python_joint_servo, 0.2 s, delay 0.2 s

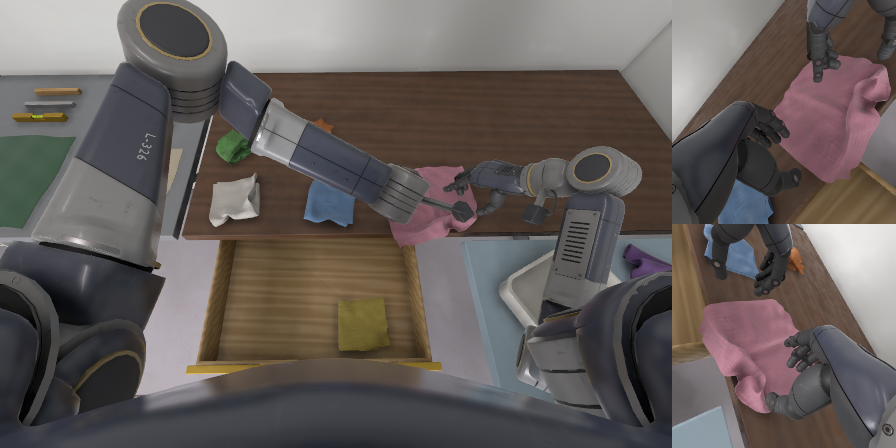R joints 77 29 -54 103 58 -95 -48, 422 -305 877, 2 1 -100, 72 69 2, 59, tips 15 17 124, 21 105 124, 4 76 125, -12 77 122, -27 79 109. L joints -11 95 -118 92 52 -62 102, 413 -145 879, 1 -1 -100, -94 34 -2, 44, tips 15 -17 124, 21 -77 125, 4 -77 125, -12 -77 122, -28 -79 109. Torso joints 571. Base. Head 0 63. Camera 96 -2 1411, 45 0 -89, 0 -100 0
right.servo_j([1.345, 0.508, -0.943, 1.804, 1.010, -1.650, -0.834])
right.gripper.move(0.059)
right.move_thumb(0.015, 0.017, 0.124)
right.move_index(0.021, 0.105, 0.124)
right.move_middle(0.004, 0.076, 0.125)
right.move_ring(-0.012, 0.077, 0.122)
right.move_little(-0.027, 0.079, 0.109)
left.servo_j([-0.201, 1.664, -2.064, 1.603, 0.902, -1.083, 1.781])
left.gripper.move(0.044)
left.move_thumb(0.015, -0.017, 0.124)
left.move_index(0.021, -0.077, 0.125)
left.move_middle(0.004, -0.077, 0.125)
left.move_ring(-0.012, -0.077, 0.122)
left.move_little(-0.028, -0.079, 0.109)
torso.move(0.571)
base.move(0.000, 0.000, 0.000)
head.move(0.001, 1.101)

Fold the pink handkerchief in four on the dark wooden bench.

right.servo_j([1.318, 0.587, -0.886, 1.756, 1.096, -1.660, -0.847])
right.gripper.move(0.058)
right.move_thumb(0.015, 0.017, 0.125)
right.move_index(0.021, 0.106, 0.124)
right.move_ring(-0.013, 0.076, 0.122)
left.servo_j([-0.065, 1.742, -2.064, 1.722, 0.862, -0.996, 1.719])
left.move_thumb(0.015, -0.018, 0.124)
left.move_little(-0.027, -0.079, 0.110)
torso.move(0.572)
head.move(0.000, 1.101)
